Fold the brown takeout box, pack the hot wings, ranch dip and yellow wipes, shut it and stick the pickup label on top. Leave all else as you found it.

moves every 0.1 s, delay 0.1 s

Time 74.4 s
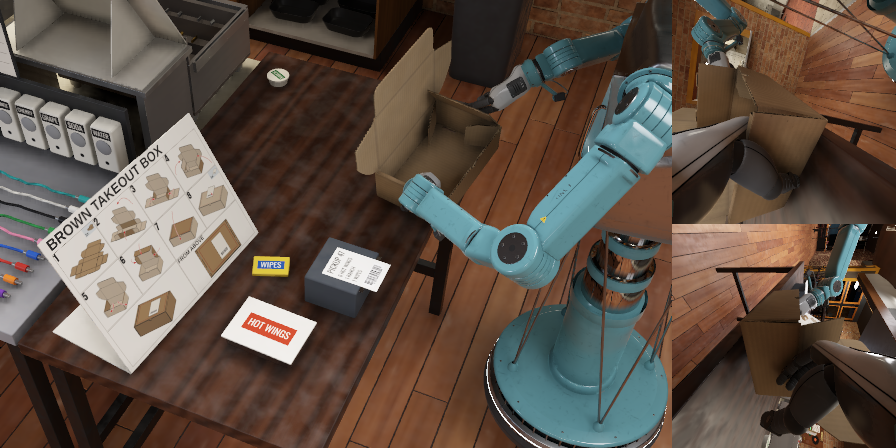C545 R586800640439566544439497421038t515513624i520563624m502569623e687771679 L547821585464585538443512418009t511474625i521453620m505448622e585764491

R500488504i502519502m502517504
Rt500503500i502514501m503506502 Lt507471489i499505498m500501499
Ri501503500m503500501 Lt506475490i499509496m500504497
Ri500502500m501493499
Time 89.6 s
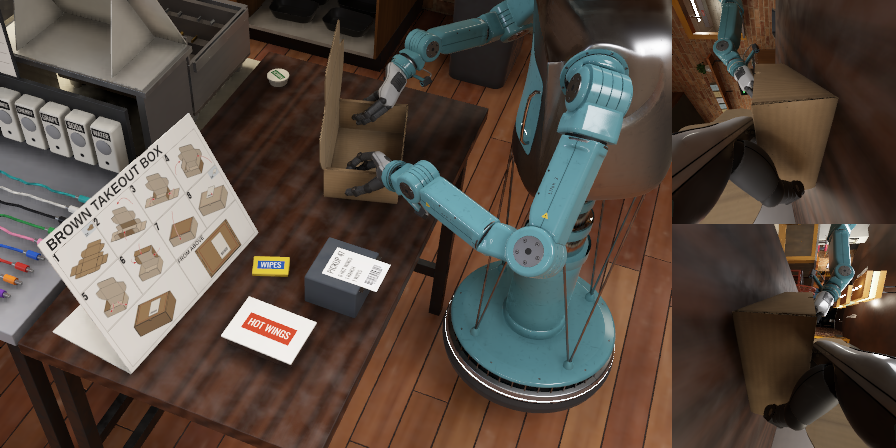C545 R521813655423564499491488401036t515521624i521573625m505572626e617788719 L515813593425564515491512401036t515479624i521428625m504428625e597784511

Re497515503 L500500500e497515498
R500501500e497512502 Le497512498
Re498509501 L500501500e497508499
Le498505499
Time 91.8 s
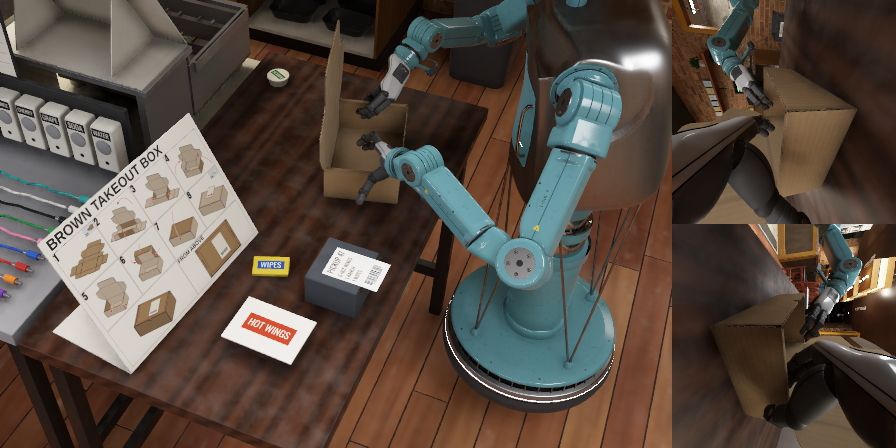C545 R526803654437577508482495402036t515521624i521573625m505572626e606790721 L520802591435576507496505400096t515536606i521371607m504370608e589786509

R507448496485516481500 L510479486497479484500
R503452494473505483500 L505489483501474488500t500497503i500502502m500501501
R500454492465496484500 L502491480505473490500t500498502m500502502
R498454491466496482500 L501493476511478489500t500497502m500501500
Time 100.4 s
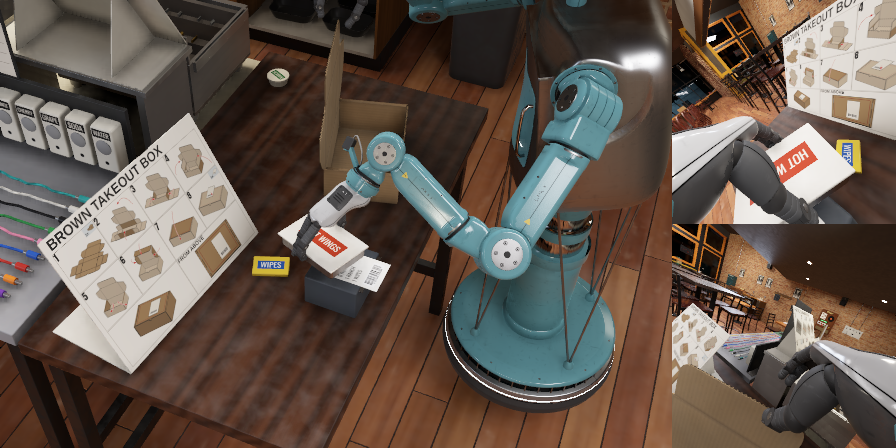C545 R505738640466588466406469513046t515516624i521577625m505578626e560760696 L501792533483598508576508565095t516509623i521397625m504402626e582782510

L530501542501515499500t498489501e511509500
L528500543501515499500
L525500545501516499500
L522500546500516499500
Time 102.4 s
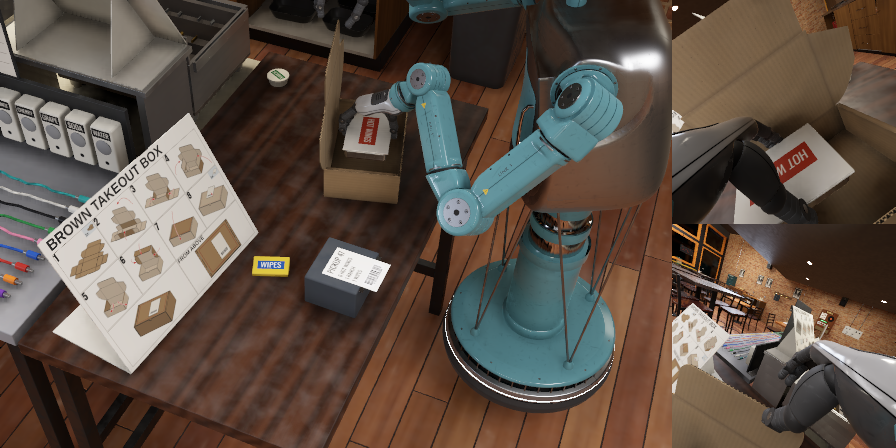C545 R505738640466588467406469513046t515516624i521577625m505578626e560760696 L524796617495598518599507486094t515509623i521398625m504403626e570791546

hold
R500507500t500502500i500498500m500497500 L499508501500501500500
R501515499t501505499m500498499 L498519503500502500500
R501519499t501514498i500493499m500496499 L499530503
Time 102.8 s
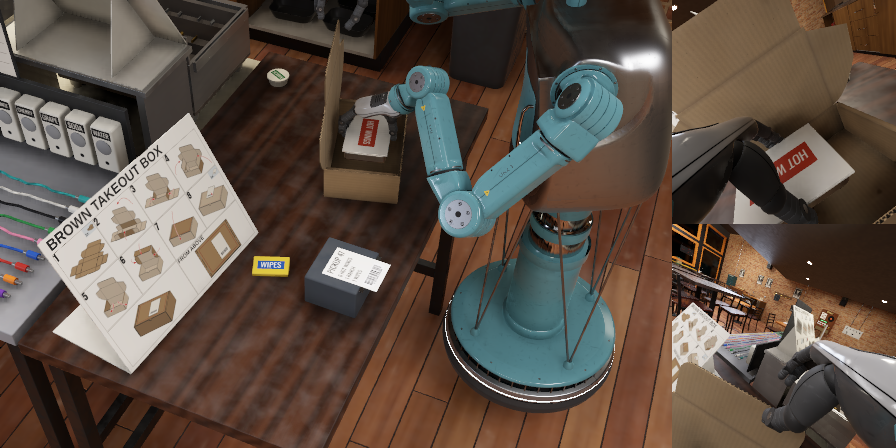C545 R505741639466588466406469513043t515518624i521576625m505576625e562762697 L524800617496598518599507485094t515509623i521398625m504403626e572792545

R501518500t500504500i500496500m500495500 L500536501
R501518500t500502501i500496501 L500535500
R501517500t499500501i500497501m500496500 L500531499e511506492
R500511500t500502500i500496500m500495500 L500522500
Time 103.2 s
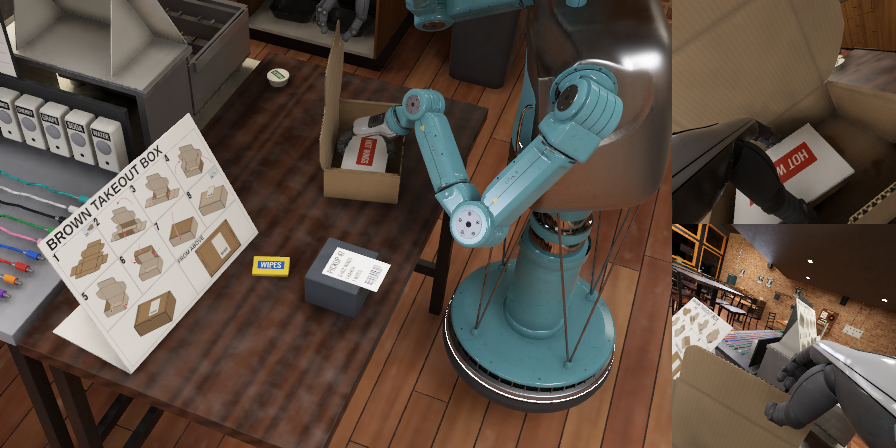C545 R505749639466588467406469513032t515524624i521571626m505571625e565768698 L524815618496598518599507484094t515509623i521398625m504403626e578796542

Rt500504500i500494500m500495500 L501515500t499493501i500510502m500506500
Rt500504500i500494500m500495500 L500507500t500498500i500503501m500502500
Rt500504500i500495500m499495500 Lt500501500i500499500m500499500
Rt500504500i500494500m499495500 Lt500501500i500499500m500499500
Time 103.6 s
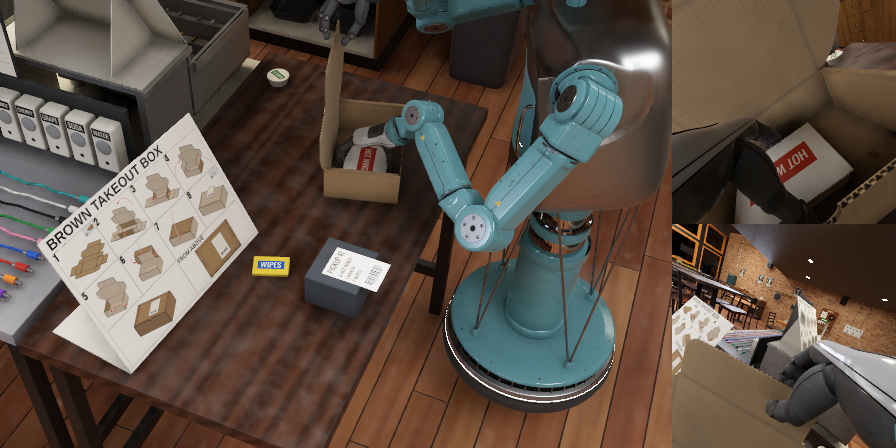C545 R505750639466588467406469513021t515528624i521564626m504564625e565769698 L524819618496598518599507484096t515510623i521396625m504402626e579797542

Rt500504500i500494500m500495500 Lt500501500i500499500m500498500
Rt500504500i500494500m500495500 Lt500501500i500499500m500498500
Rt500504500i500494500m500495500 Lt500503499i500496498m500493500
Rt500504500i500494500m500495500 Lt500508496i500489494m500486496
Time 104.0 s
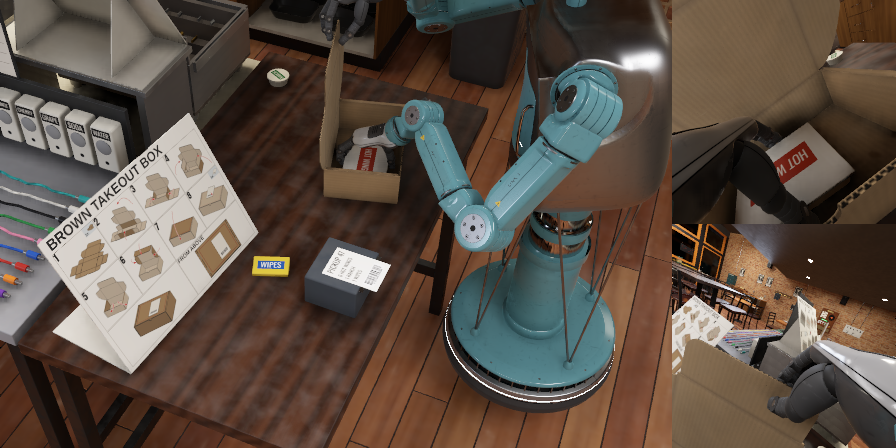C545 R505750639466588467406469513009t516533624i521557626m504558625e565769698 L524819618496598518599507484096t515514622i521394624m504398626e579797542

Rt500504500i500494500m500495500 Lt500509496i500490494m500488496
Rt500504500i500495499m500495500 Lt500504498i500495497m500493497
Rt499504500m500495500 Lt502499500i500501501m500499499
Rt500506498i499494498m500498499 Li500503502
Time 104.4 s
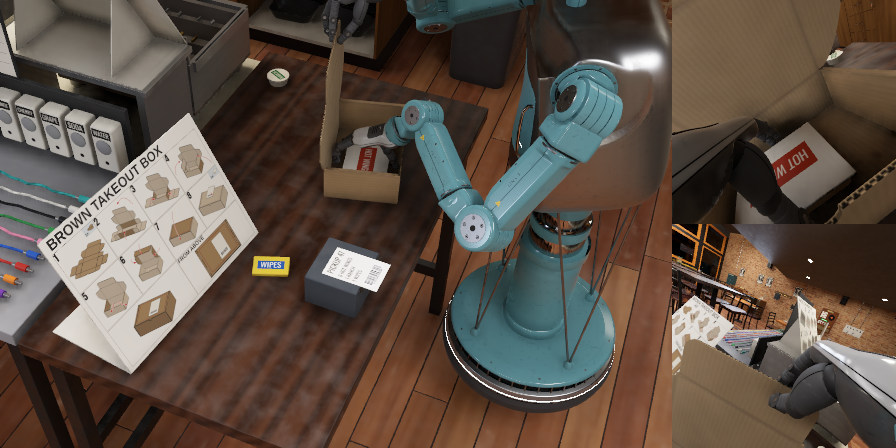C545 R505750639466588467406469513001t515536625i521553626m504552626e565769698 L524819618496598518599507485096t516520619i521385619m504387622e579797542

Rt501516494i499488495m501497497
Rt503524489i498481492m501494496 Lt498499500
Rt503525488i498481491m501493496
Rt503525489i497480491 Lt499500500
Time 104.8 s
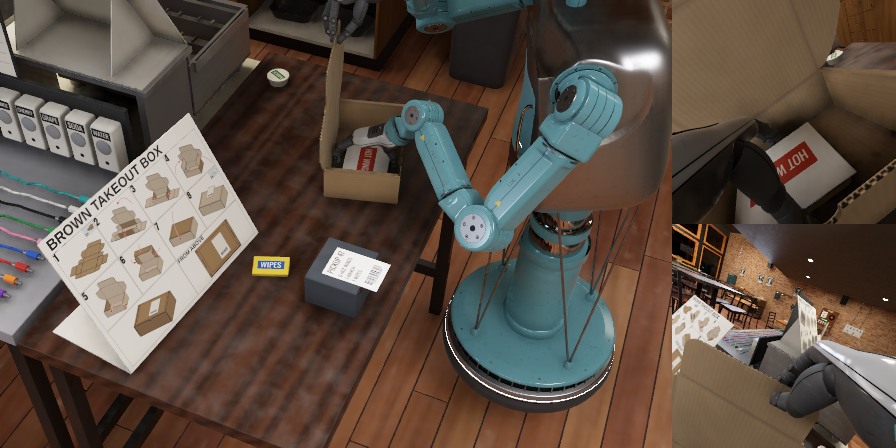C545 R505750639466588467406469513000t516539624i522551626m505551624e565769698 L524819618496598518599507485096t515518619i521388621m504388622e579797542

R502499500
R513501498
R525502497i497481491
R531504496
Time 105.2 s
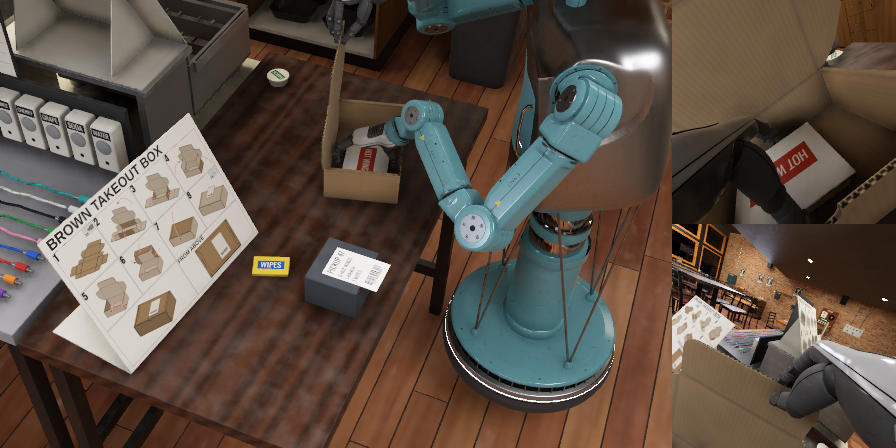C545 R511750639466588466406469513000t516538624i522550626m505551624e566770698 L524819618496598518599507484096t515519619i521388621m504388622e579797542

R533506496
R536509495
R535511496
R522508497
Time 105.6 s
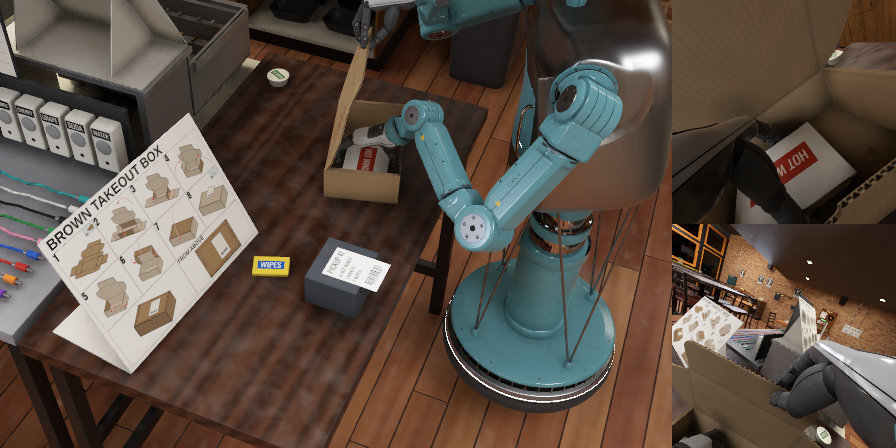C545 R525753637465588466406468514000t515538624i521550625m505551624e568774698 L524819618496598518599507484096t515519619i521388621m504388622e579797542

R504503499
R479495502e496491503
R461490504t504526488i498483492
R456491505
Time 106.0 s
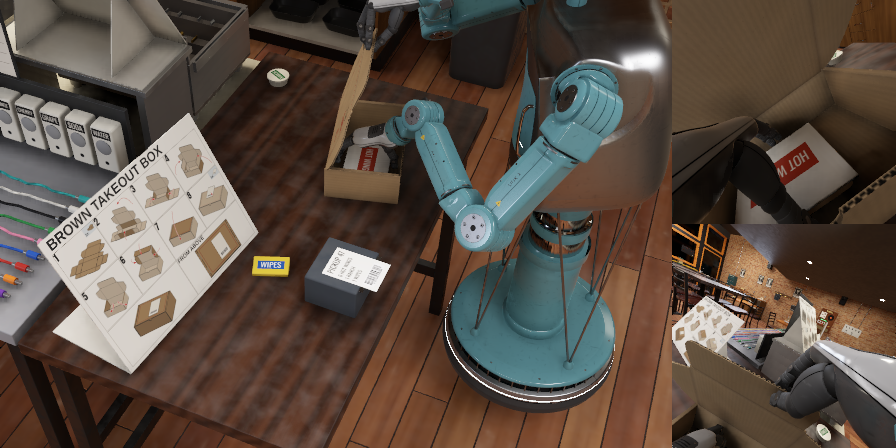C545 R519752638466588467406469514000t515538624i521550625m505551624e567772698 L524819618496598518599507485096t515519619i521388621m504388622e579797542

R462495504
R477498502m499495498
hold
hold
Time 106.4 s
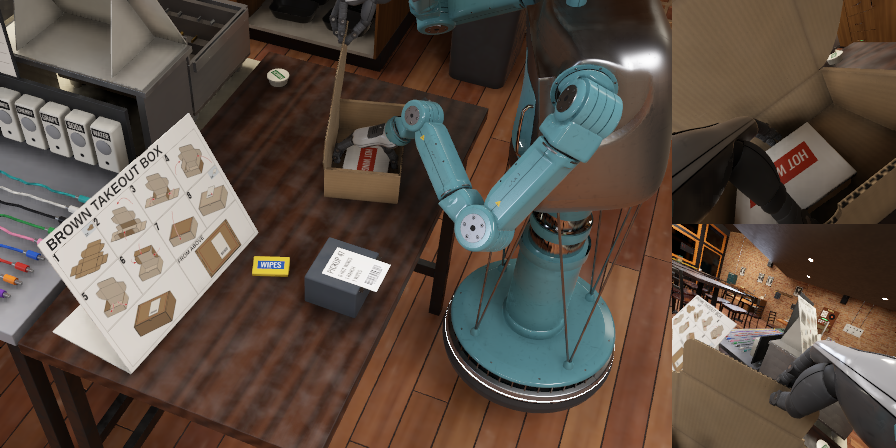C545 R509750639467588467406469513000t516538624i522551626m504551624e566769698 L524819618496598518599507485096t515519619i521388621m504388622e579797542

hold
hold
R505502499502500513500 L500480500
R510503498503500527500 L500460499
R514504498504499532500 L502450496
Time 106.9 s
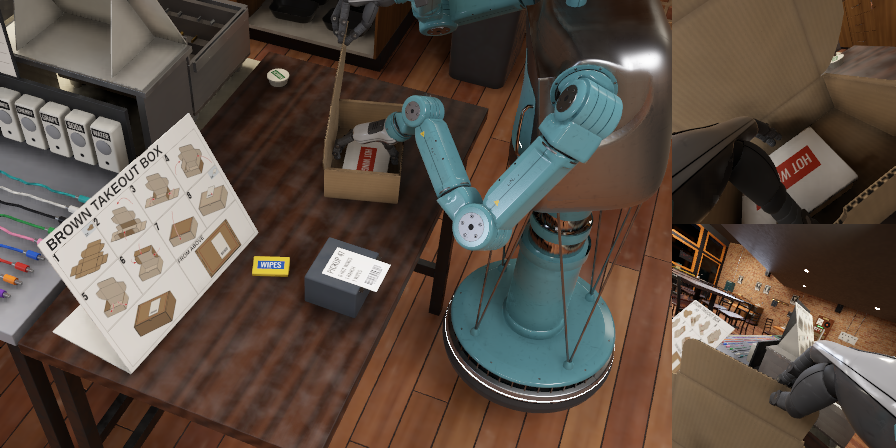C545 R510750639451581469413452513000t516538624i522551626m504551624e570774702 L524811618496598518599507485096t515519619i521388621m504388622e576795543

R515506498504499532500i497481491 L504451490i500501500
R516508497504499531500e538528520 L505465473498499498500t500499501e488487488
R518511497503500529500e540526517 L505481455497497498500t500498501i500502501m500502501e499491470
R518516497502500524500i498479490 L505492438494495509500t500496501i500503501m500502500e516495450
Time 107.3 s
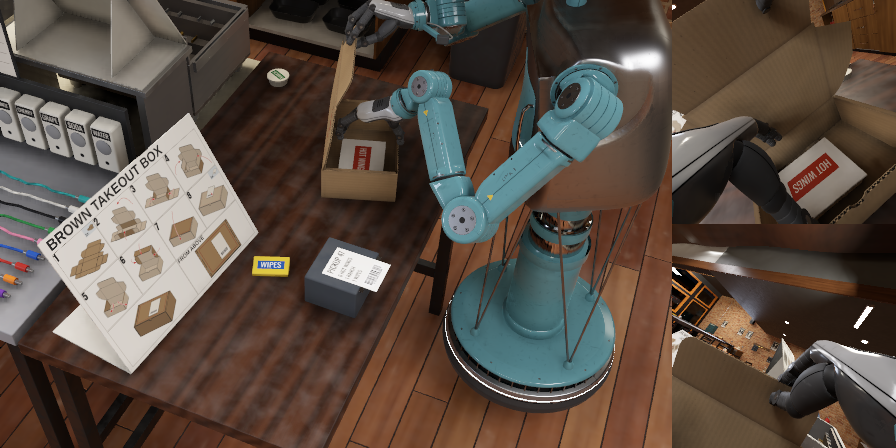C545 R516753638421555473442419508000t516538624i520552626m504551624e585786709 L526795606496599516599506486096t515518620i521389621m504388622e572790538

R518520497502500519500 L504498429491494520500t500497501i500501501m500502501e534495434
R515522498502500515500 L501500428495497520500t500498501e549485423
R509527498502500512500 L497501431502501514500t500493502i500504501m500502500e557470419
R503530498502500509500 L489502435507504507500t500498502i500503502m500503502e554452425
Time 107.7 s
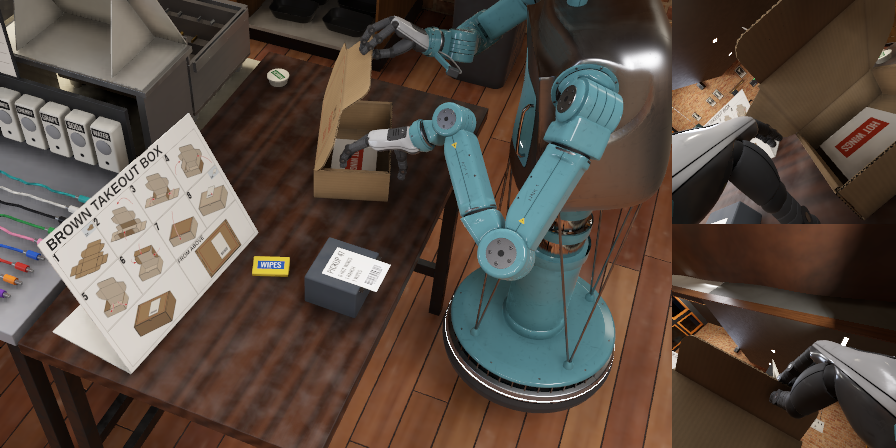C545 R523760637410535474463407506000t516540623i522552626m504552625e600793712 L525794576471595511595530490096t516514622i521391622m504390623e591783506

R499532498501500506500t502518493i498484493m501495497 L479502439510505500500t500498500i500503501m500501500
R498528499t501506498i499495498m500497499 L462500445511505493500t500502500i500499500m500499501
R497524499t501500500i501501500m500499500 L448499452510503489500t500498501i500503501m500504501
R494523500t502500499i503502500m500499499 L437498463504499487500t500497501m500501500
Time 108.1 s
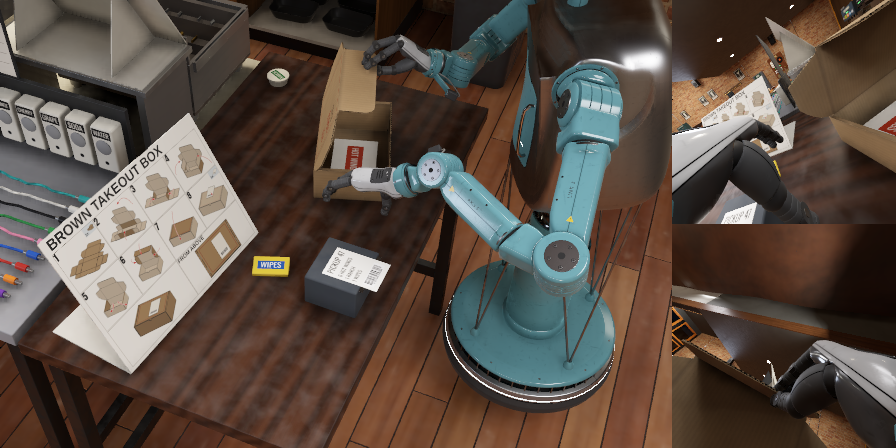C545 R524769637408528474470405504003t514536624i521552626m503557626e607796712 L511795553479594526596525488096t515513623i521393623m504392624e598763489

R492524501t502502499m500496498 L434499475496496485500t500500501i500501501m500501501
R491523501t502503499i501500500m500494498 L434500487485492485500t500498501i500502501m500503501
R490522501t502502499i500503500m501493497 L437504493477489486500m500503501
R493518502499500495500t502495499i500513500m501499497 L447521491481492492500i500503501m500504500
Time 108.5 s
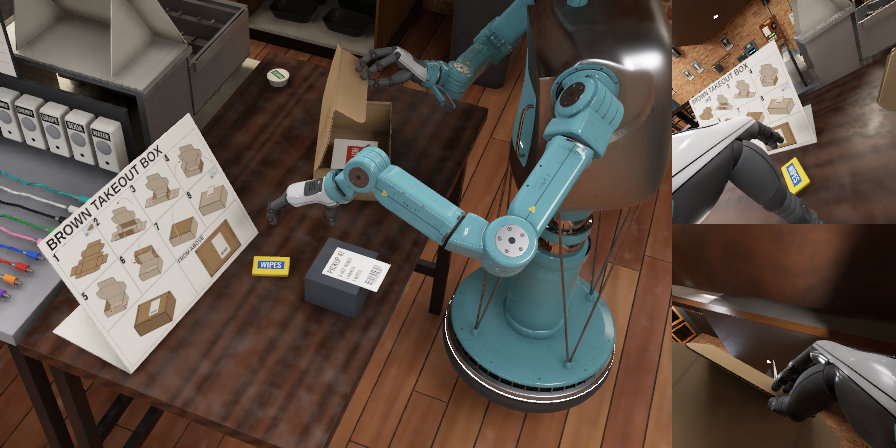C545 R522776637408528474470405504013t515532625i522555626m503567629e609797712 L484795544498600509600502497096t516510624i521396625m504395625e572765506

R498510503500498492500t501500499i499506499m501490494 L460537486490496497500m500502500
R509499507501485487500t499493500i500508499m501500496e497475538 L479531488
R517491513502473480500i500503500e491446565 L493512497
R506482523503478477500t499490501i500508500m501509500e481430563
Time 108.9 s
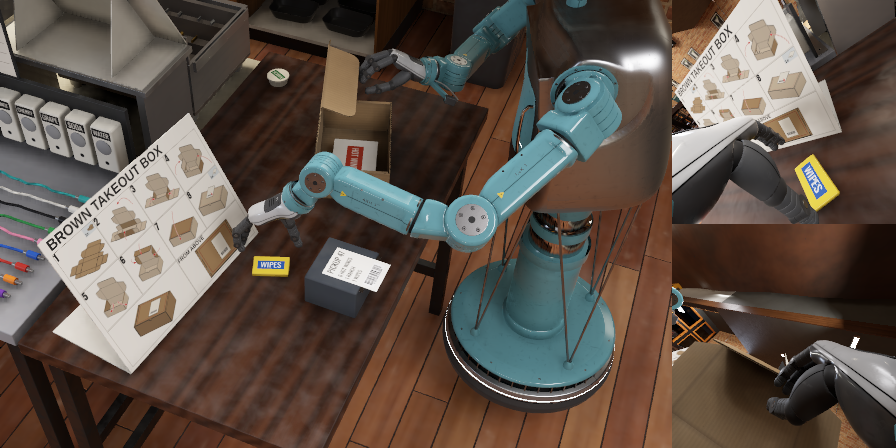C545 R525778639422545457452412495020t516528624i522564625m504562623e608787726 L473806539501600501600499500096t516509624i521398625m504397625e565767515

R490477532504491476500t500495501i500503500m500506502e479428547
R483483550506501476500t500492500i500507500m500510502e495427541
R488491568507506476500t500497500i500503500m500504501e517427538
R508496574506507475500t500493500i500508500m500508501
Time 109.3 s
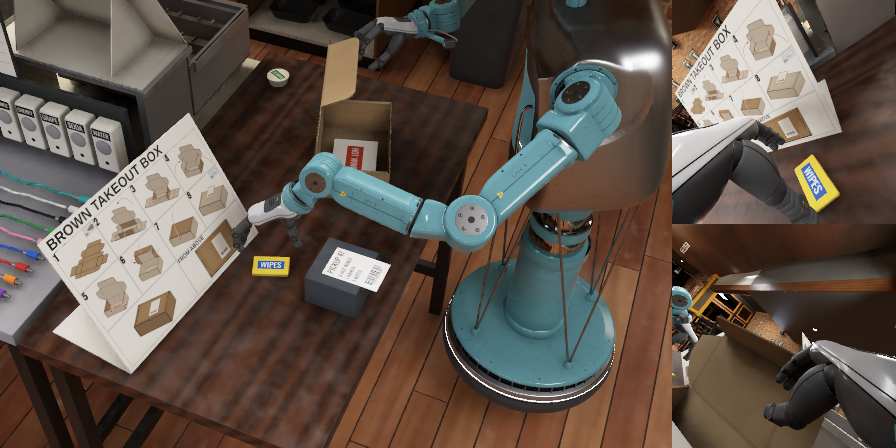C545 R522772660444572459426434487036t515520624i522571625m504572625e606756745 L473806540501600500600499500096t516509624i521398625m504397625e565767515

R527497568504507476500t500493500i500508500m500507500
R524498542502505484500t500495500
R510500515t500498500
R501502501
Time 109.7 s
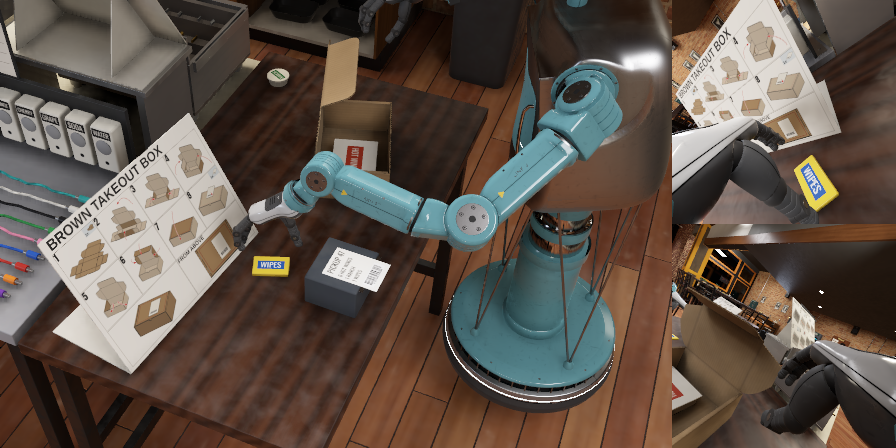C545 R531771679459584465412453491049t515514624i522579625m504578625e622739751 L473806540500600500600500500096t516509624i521398625m504397625e565767515

hold
hold
hold
hold
